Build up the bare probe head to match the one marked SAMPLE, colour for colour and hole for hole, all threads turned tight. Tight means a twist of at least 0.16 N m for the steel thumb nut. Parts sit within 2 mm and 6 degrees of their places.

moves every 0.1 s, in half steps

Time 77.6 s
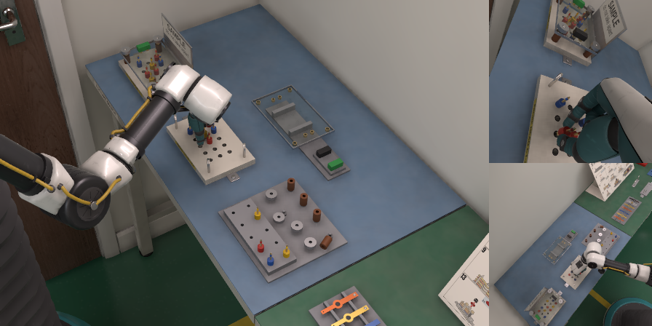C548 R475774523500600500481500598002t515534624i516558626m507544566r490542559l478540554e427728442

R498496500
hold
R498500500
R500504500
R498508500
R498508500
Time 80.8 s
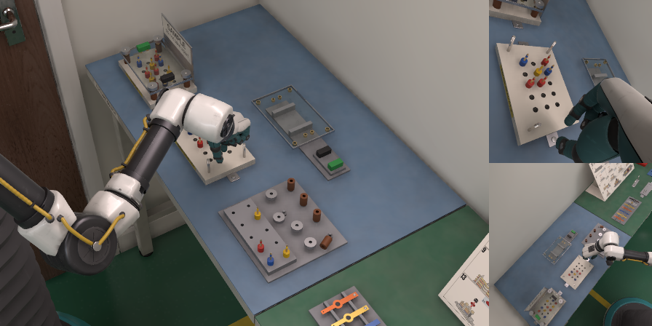C548 R490764499500600500532500595007t515531625i515563626m506543574r490540566l479539559e434725414

R556498407500570500500
R556496407500566500500
R555498409500562500500
R552502416500552500500
R537514440500536500500
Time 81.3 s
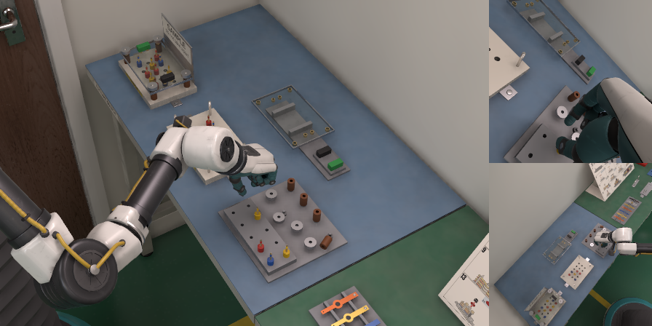C548 R503764477500600500575500566007t515531625i515563626m506543574r490540566l479539559e439716394

R520524464500520500500
R507520486
hold
hold
hold
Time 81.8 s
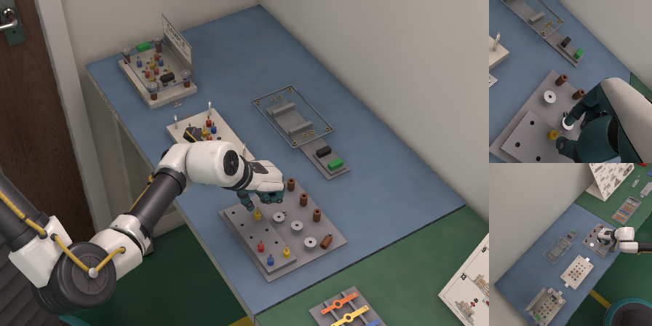C548 R506768472500600501581500559007t515531625i515563626m506543574r490540566l479539559e438715392

hold
R499498502
hold
hold
R499498502
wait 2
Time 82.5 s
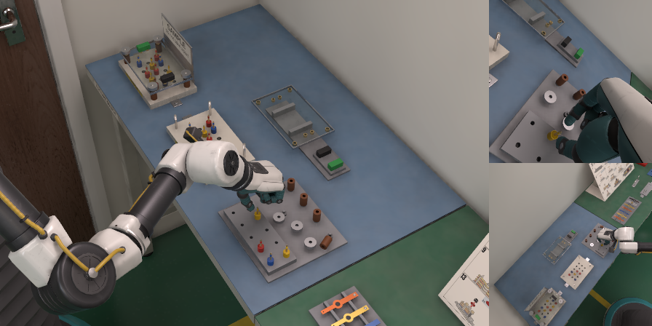C548 R507768472500600500581500559007t515531625i515563626m506543574r490540566l479539559e438715393

hold
R499516502t500498500i500502500
R497534503
R496544501498502499500
R496538501
R498524500
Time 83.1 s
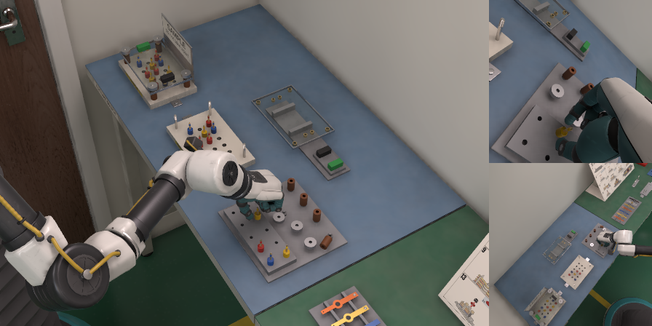C548 R506776472500600500581500559010t515529625i515564626m506544575r490540566l479539559e434720397

hold
hold
hold
Rt500506500i500494500
R499498502
Rt500506500i500493500
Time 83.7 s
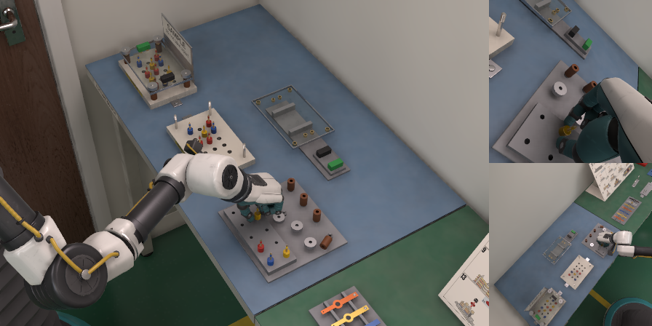C548 R506777472500600499581500558004t515533625i515560626m506544575r490540566l479539559e433721397

Rt500505500i501493500
Rt500502499i500496499
Rt501506498i502492497m500500498r500501499l500500499
Rt501511496i502488495m501500497r500500497l500500497
Rt501512496i502488495l501500497
